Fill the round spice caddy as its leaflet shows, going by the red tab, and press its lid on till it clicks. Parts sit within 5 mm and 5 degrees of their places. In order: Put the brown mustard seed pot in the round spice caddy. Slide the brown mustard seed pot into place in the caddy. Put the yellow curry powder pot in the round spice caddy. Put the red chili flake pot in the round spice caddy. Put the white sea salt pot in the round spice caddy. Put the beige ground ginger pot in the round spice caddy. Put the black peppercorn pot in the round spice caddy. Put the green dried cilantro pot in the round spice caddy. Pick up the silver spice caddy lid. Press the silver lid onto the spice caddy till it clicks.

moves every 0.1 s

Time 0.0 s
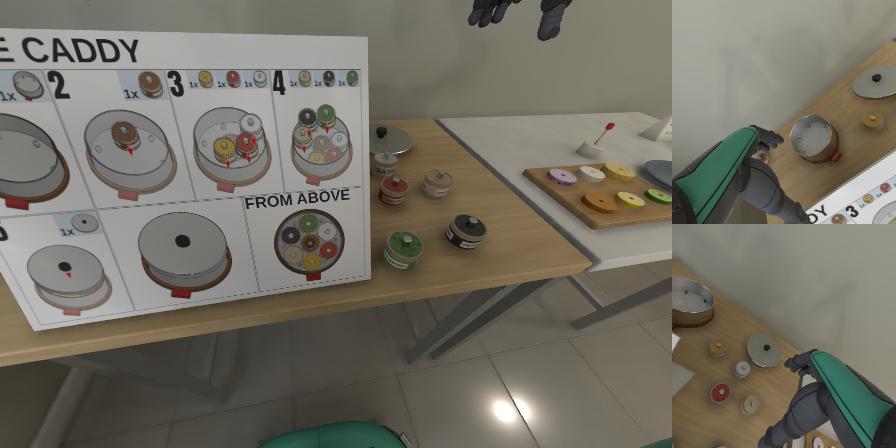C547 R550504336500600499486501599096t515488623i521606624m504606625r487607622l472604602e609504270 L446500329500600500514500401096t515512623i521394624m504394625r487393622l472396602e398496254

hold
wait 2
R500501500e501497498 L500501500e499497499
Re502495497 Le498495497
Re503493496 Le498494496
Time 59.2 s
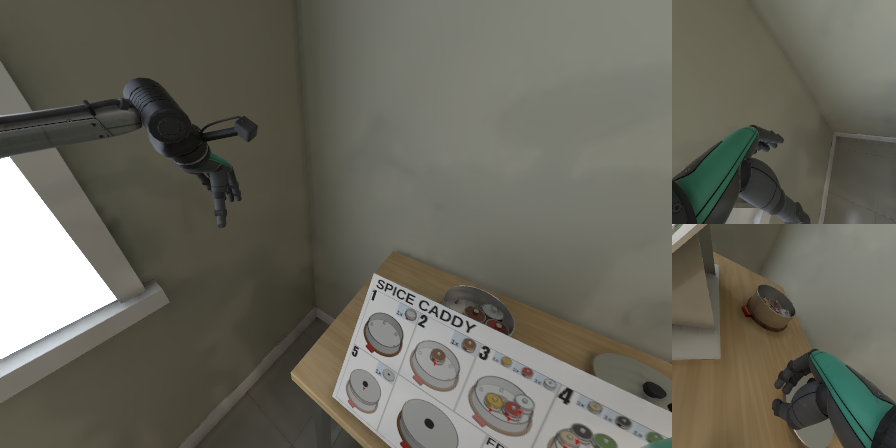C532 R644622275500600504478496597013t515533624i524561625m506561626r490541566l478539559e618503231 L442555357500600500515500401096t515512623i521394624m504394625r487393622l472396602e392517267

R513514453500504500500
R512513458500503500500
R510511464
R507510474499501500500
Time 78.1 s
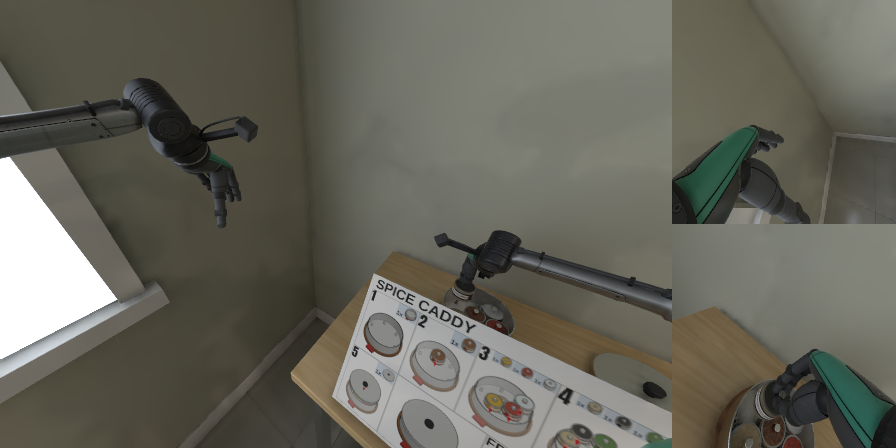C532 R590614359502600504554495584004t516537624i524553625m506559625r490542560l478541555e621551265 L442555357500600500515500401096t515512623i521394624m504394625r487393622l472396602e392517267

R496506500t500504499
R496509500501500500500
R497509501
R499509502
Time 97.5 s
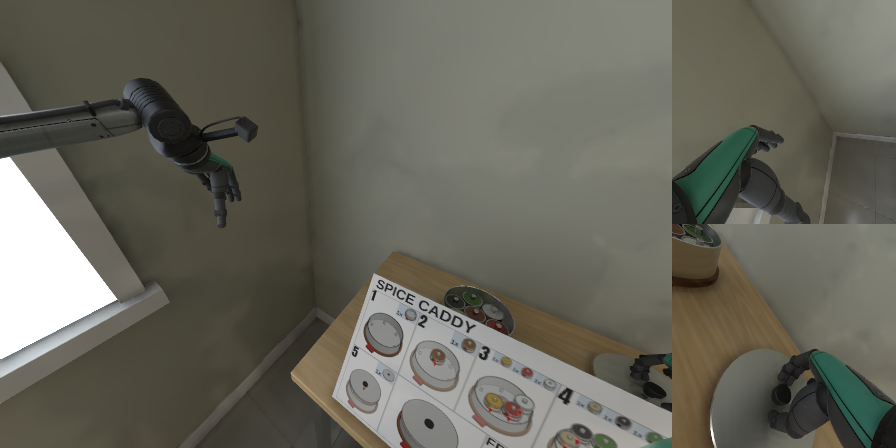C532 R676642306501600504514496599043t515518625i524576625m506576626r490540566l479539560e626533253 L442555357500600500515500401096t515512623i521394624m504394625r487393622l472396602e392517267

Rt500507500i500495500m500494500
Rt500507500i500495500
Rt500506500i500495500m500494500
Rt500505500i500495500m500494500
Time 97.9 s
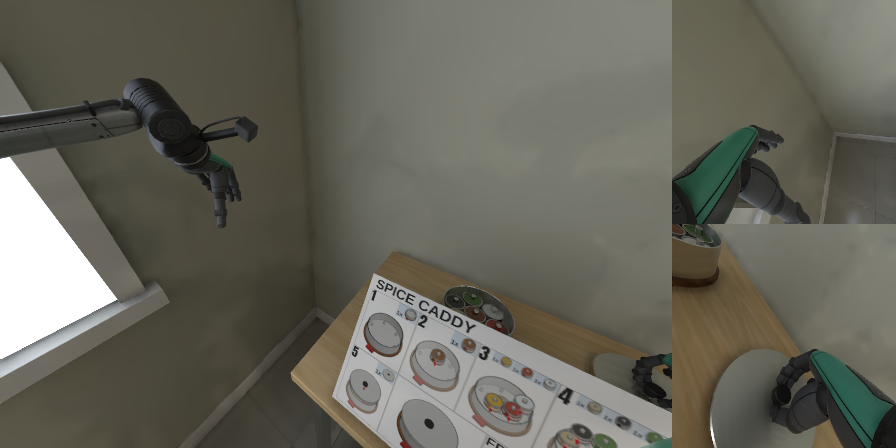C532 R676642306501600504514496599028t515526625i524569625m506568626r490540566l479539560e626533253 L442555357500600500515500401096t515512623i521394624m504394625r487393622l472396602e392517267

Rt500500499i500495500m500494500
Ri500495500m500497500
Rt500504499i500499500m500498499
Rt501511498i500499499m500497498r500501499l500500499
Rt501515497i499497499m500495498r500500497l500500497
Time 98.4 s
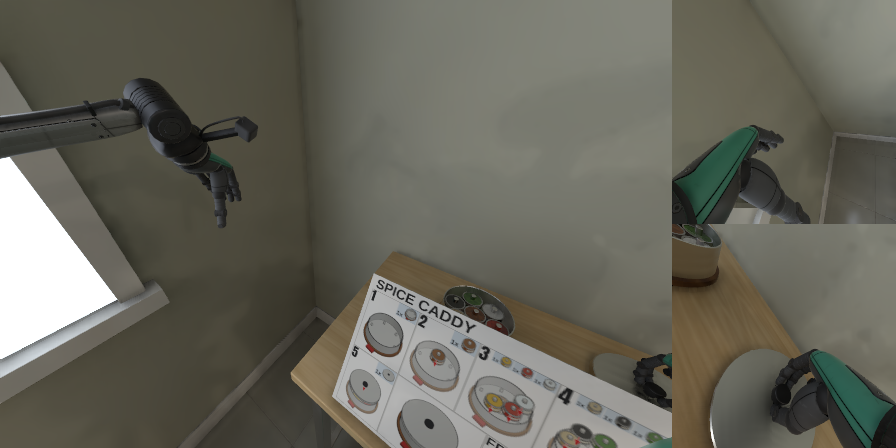C532 R676642306501600504514496599024t515527624i524567625m506566626r490540565l479539559e626533253 L442555357500600500515500401096t515512623i521394624m504394625r487393622l472396602e392517267

R499498500t501515496i499495498m500494497l501500497
R497491501t501514497i499494499r500500497
R494482503t501513497i499494498m500493497r500500497l501501497
R484476509r500500497
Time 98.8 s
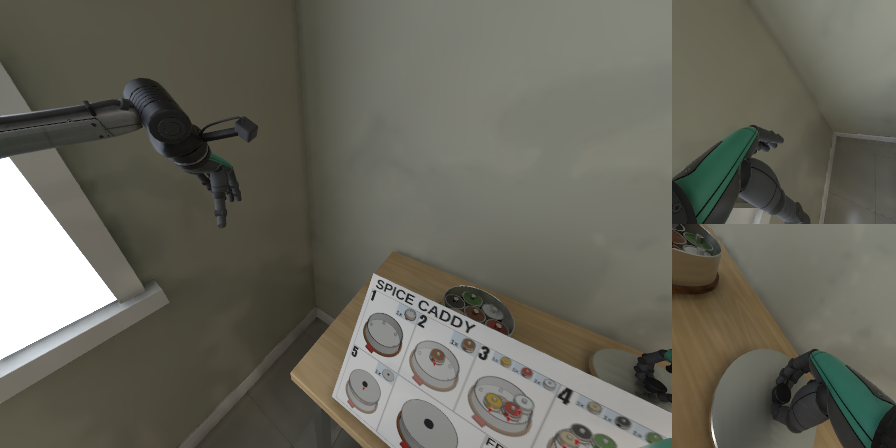C532 R674637307501600504514496599023t515528624i524566625m506566625r490540561l479540555e625529253 L442555357499600500515500401096t515512623i521394624m504394625r487393622l472396602e391517267

R472474515r500500497l500500498
R463474519r500500497l500500498
R459475521
R457476522500500501500
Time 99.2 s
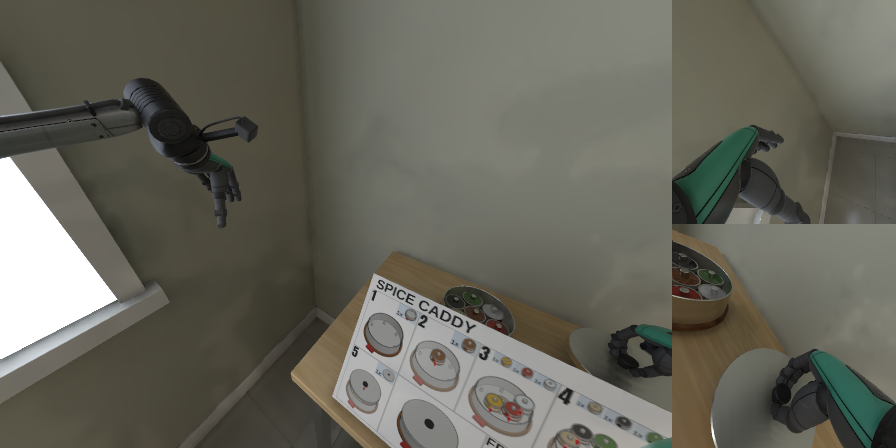C532 R659627315502600504515496599023t515528624i524566625m506566625r491540558l479540553e622515254 L442555357500600500515500401096t515512623i521394624m504394625r487393622l472396602e392517267

R457477523r500501498l500501499e490475498
R457477523e491479496
R457478523e495485491
R456481525r499502499l500501499e501495485
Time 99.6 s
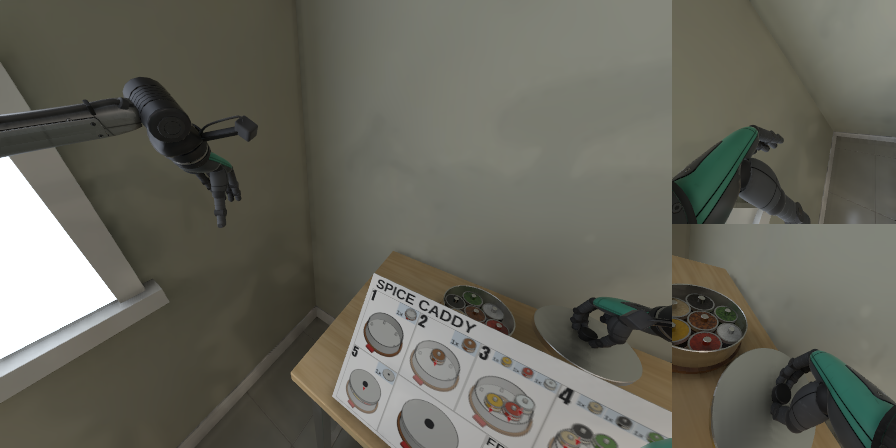C532 R641618325501600504515496599023t515528624i524566625m506566625r491541557l479541552e619506250 L442555357500600500515500401096t515512623i521394624m504394625r487393622l472396602e392517267

R456486526e509511480
R456492528e514527482
R456497530500500501500e514534492
R458500532e511535505
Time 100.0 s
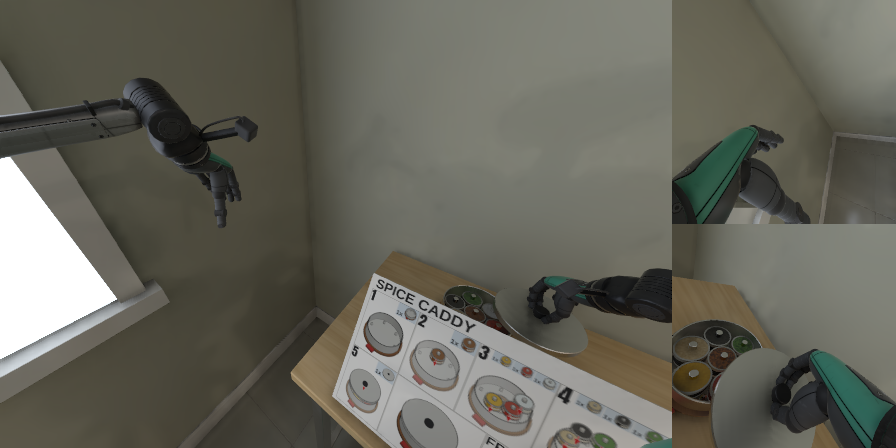C532 R622615338500600503515497599023t515528624i524566625m506566625r490542556l478542551e623515244 L442555357500600500515500401096t515512623i521394624m504394625r487393622l472396602e392517267

R460501532501501500500e508534512
R464502528
R469502523
R477502517
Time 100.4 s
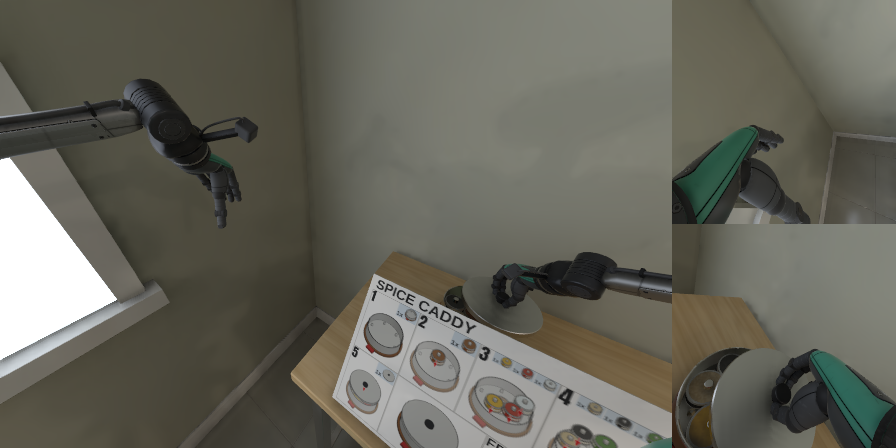C532 R608617349500600504516496599023t515528624i524566625m506566625r490542556l478542551e626529249 L442555357500600500515500401096t515512623i521394624m504394625r487393622l472396602e392517267

R485503511
R492503506
hold
hold
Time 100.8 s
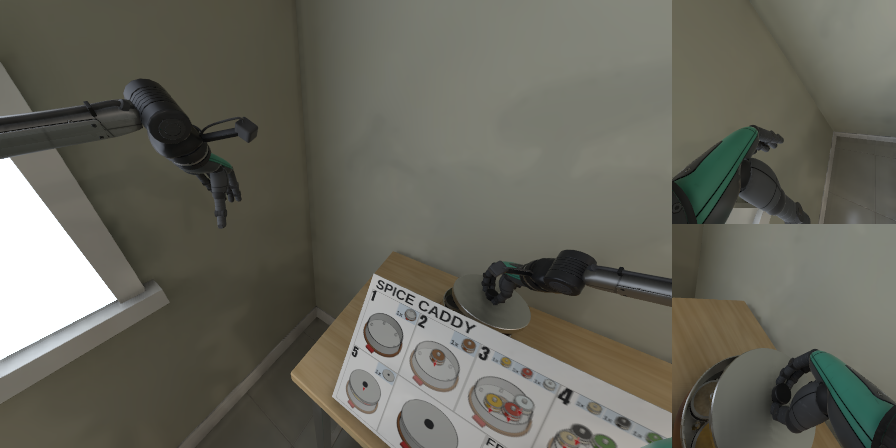C532 R605618351500600504516496599023t515528624i524566625m506566625r490542556l478542551e626535252 L442555357500600500515500401096t515512623i521394624m504394625r487393622l472396602e392517267

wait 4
R499500499
hold
hold
hold
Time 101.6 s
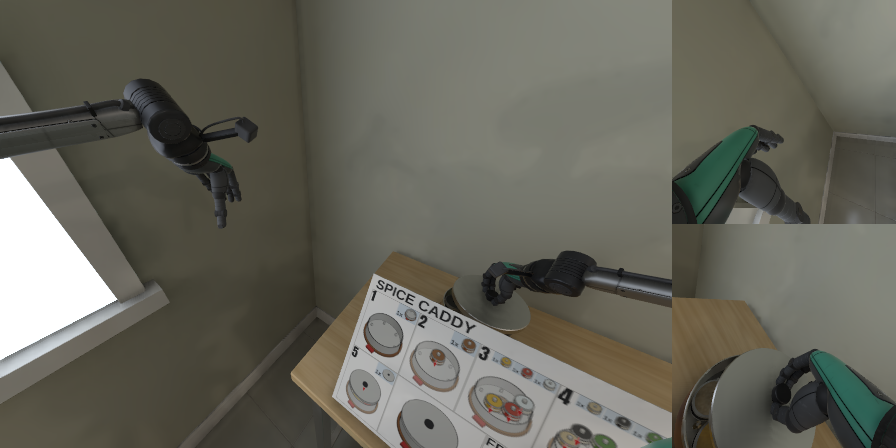C532 R605618351500600504516496599023t515528624i524566625m506566625r490542556l478542551e626535252 L442555357500600500515500401096t515512623i521394624m504394625r487393622l472396602e392517267

R489501497
R480504494499500500500
R480505494498500500500
R488503496
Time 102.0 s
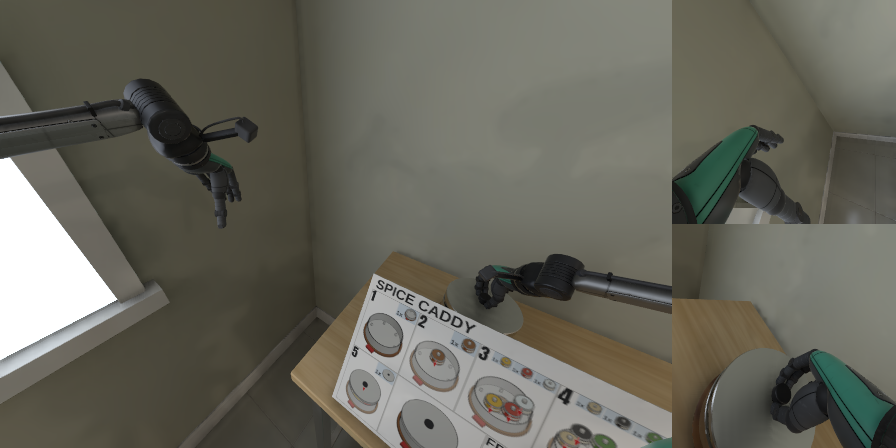C532 R599620349500600503516497599023t515528624i524566625m506566625r490542556l478542551e626537252 L442555357500600500515500401096t515512623i521394624m504394625r487393622l472396602e392517267

R494502498
R498503499
R500505500
R500505500
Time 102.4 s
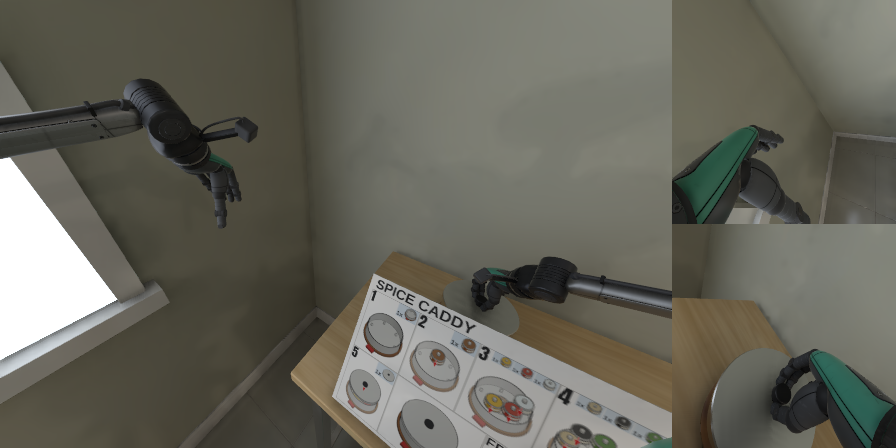C532 R597621349500600502516498599023t515528624i524566625m506566625r490542556l478542551e626538253 L442555357500600500515500401096t515512623i521394624m504394625r487393622l472396602e392517267

R500506500
R500507500
R500508500
R500506500
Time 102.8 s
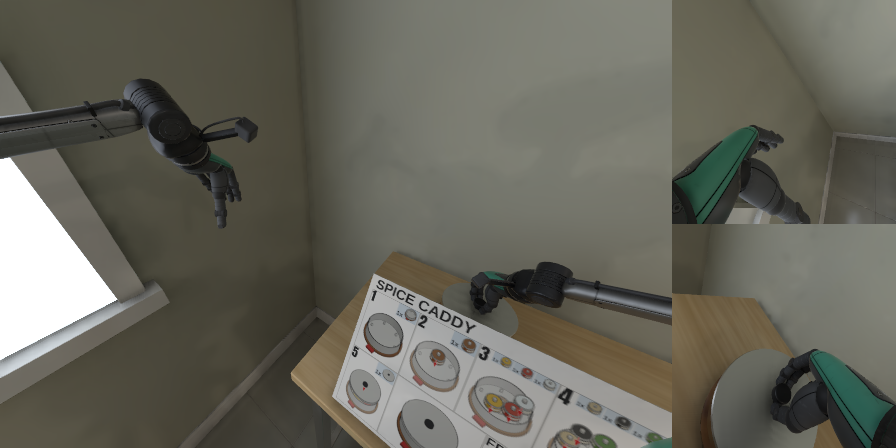C532 R598625349501600502516498599023t515528624i524566625m506566625r490542556l478542551e626540253 L442555357500600500515500401096t515512623i521394624m504394625r487393622l472396602e392517267

R499504499
hold
hold
hold
R499504499t501511497i500495499m500494498r500501500
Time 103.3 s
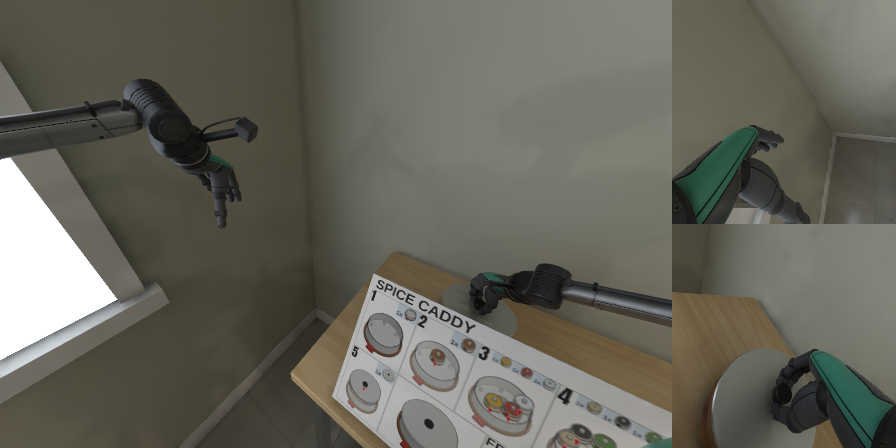C532 R598625349501600503516497599023t515528624i524566625m506566625r490542556l478542551e626541254 L442555357500600500515500401096t515512623i521394624m504394625r487393622l472396602e392517267

R499507499
R499509499t501510498m500494499
R499511499t501509498i499496499
R499512499
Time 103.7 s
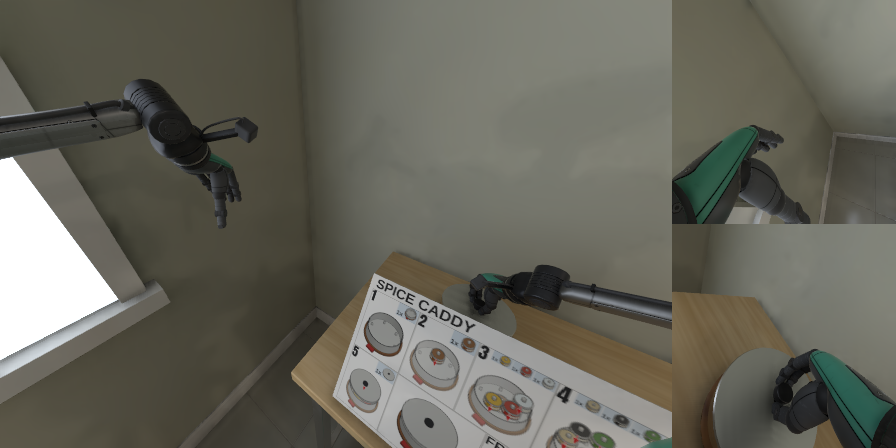C532 R598626350501600503516497599023t514529624i524566625m506567626r490543556l478542551e626542255 L442555357500600500515500401096t515512623i521394624m504394625r487393622l472396602e392517268

hold
Rm500494498
R499510500
R499505499
R499499499t502508499
R499495500t502507499
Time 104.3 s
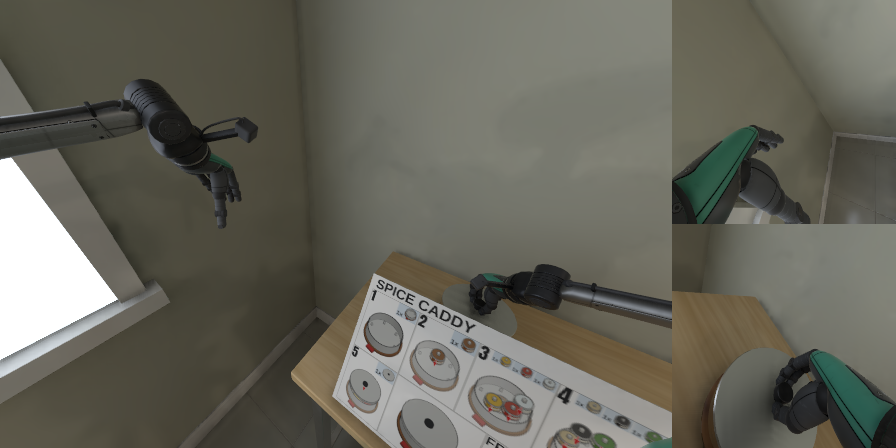C532 R597626349500600502516498599023t514529624i524567625m506567626r490543556l478542551e626541254 L442555357500600500515500401096t515512623i521394624m504394625r487393622l472396602e392517267

R499491500
R499489499
R499489499i499496499
R499494499t500509498
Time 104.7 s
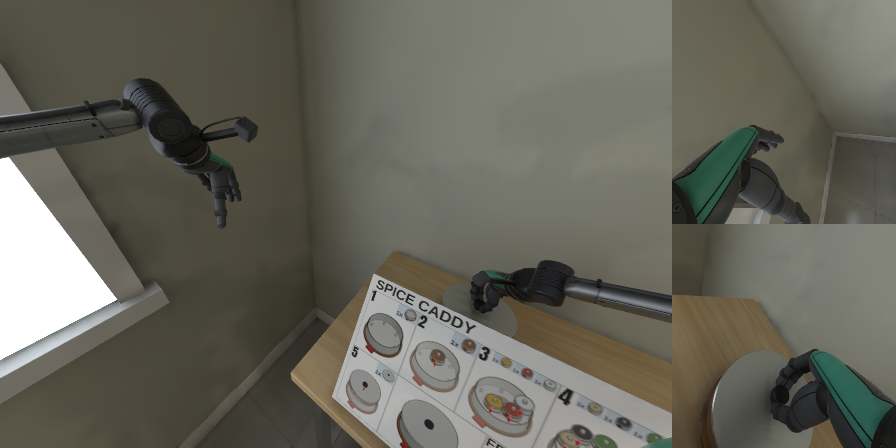C532 R597623349500600502516498599022t515529624i524566625m507567626r490543556l478542551e626539253 L442555357500600500515500401096t515512623i521394624m504394625r487393622l472396602e392517267

Rt500507498
hold
hold
hold
Rt500505499i500498500m500495498
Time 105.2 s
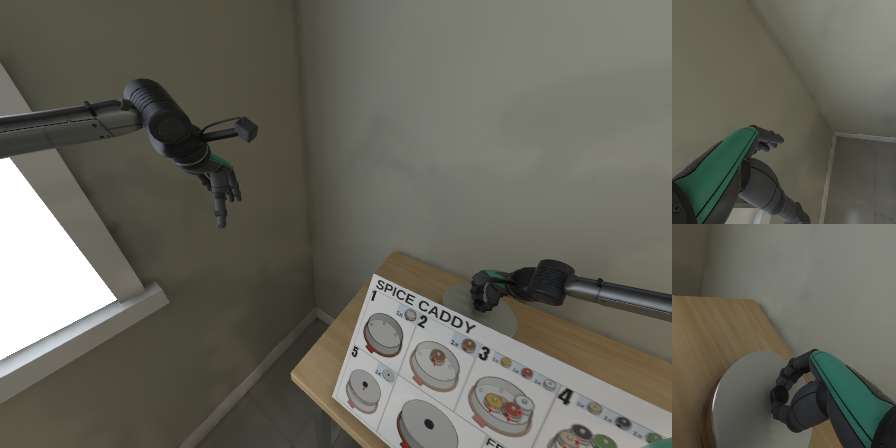C532 R597623349500600502516498599022t515529624i524566625m507567626r490543556l478542551e626539253 L442555357500600500515500401096t515512623i521394624m504394625r487393622l472396602e392517267

Rt500502500i500499500m500498500
Rt500499500i500501500m500501500
Rt500499500m500501500
Rt500498500i500502500m500502500
Rt500497500i500503500m500502500
